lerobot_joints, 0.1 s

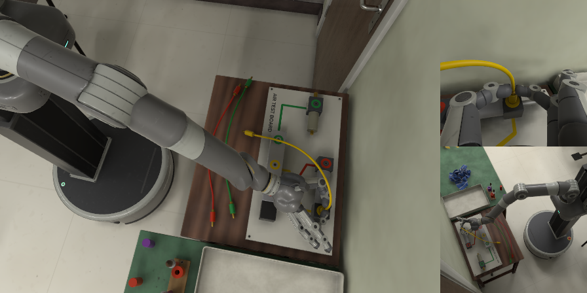R joints 16 81 11 65 6 -42 92, 950 -139 86, 94 -12 -33, -13 -99 0, 4, tips 0 -15 157, 30 102 174, 0 12 159, -30 98 175. Torso joints 873. Camera 715 -340 1008, -11 33 -94, 97 23 -3
{"j1.pos": 16.2, "j2.pos": 81.4, "j3.pos": 11.2, "j4.pos": 65.3, "j5.pos": 5.9, "j6.pos": -42.0, "j7.pos": 92.1, "grip.pos": 3, "thumb_x.pos": 0.0, "thumb_y.pos": -15.2, "thumb_z.pos": 156.6, "index_x.pos": 30.3, "index_y.pos": 102.3, "index_z.pos": 173.9, "middle_x.pos": 0.0, "middle_y.pos": 12.0, "middle_z.pos": 158.7, "ring_x.pos": -30.3, "ring_y.pos": 97.6, "ring_z.pos": 175.4, "t1.pos": 872.6}

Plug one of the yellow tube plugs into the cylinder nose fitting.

{"j1.pos": 16.2, "j2.pos": 82.0, "j3.pos": 11.2, "j4.pos": 64.7, "j5.pos": 5.7, "j6.pos": -41.6, "j7.pos": 92.1, "grip.pos": 0, "thumb_x.pos": 0.0, "thumb_y.pos": -1.1, "thumb_z.pos": 148.5, "index_x.pos": 30.3, "index_y.pos": 106.2, "index_z.pos": 171.1, "middle_x.pos": 0.0, "middle_y.pos": -11.5, "middle_z.pos": 144.2, "ring_x.pos": -30.3, "ring_y.pos": 96.1, "ring_z.pos": 176.0, "t1.pos": 872.5}
